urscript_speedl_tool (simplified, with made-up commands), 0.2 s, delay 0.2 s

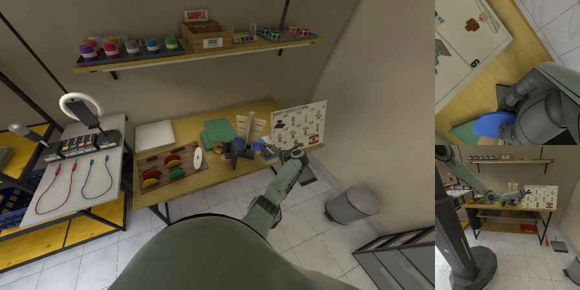R 290 712 610, -57 4 82, 1 100 -4, 4, tips 16 43 147, 31 65 149, 11 67 150, -13 52 67. Base. Head -10 49. Camera 1629, 0 76 65, 100 0 0

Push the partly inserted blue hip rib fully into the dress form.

speedl(in_tool([0.007, 0.001, -0.016, 0.00, 0.00, 0.00]), a=5)
rq_move(223)
set_thumb([0.002, 0.010, -0.001])
set_index([0.000, 0.000, 0.000])
set_middle([-0.002, -0.006, 0.002])
set_ring([0.000, -0.003, 0.014])
set_base([0.000, 0.000, 0.00])
set_head([0.00, 0.00])
